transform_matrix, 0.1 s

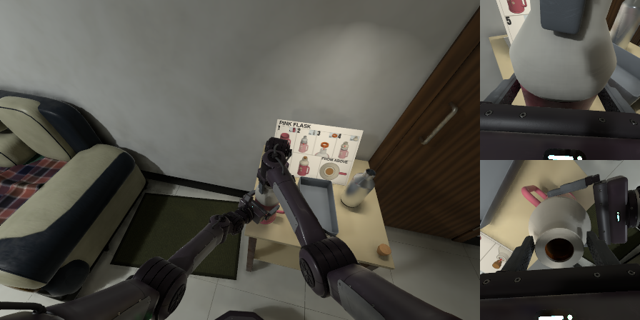R 601 -91 239, 0 0 -100, -60 80 0, 77. L 599 -86 139, 70 -64 -31, -68 -73 0, 105. Base. Camera 137 4 904, 67 4 -75, 5 -100 0
right matrix: -0.802 -0.597 0.003 0.601 -0.597 0.802 -0.001 -0.091 -0.002 -0.003 -1.000 0.239; gripper: 0.077
left matrix: 0.228 -0.678 0.699 0.599 -0.210 -0.735 -0.645 -0.086 0.951 0.000 -0.310 0.139; gripper: 0.105
base: 0.000 0.000 0.000

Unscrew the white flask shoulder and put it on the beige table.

right matrix: -0.928 -0.374 0.003 0.601 -0.374 0.928 -0.001 -0.091 -0.002 -0.002 -1.000 0.240; gripper: 0.052
left matrix: 0.226 -0.679 0.698 0.599 -0.208 -0.734 -0.646 -0.086 0.952 0.000 -0.307 0.140; gripper: 0.094
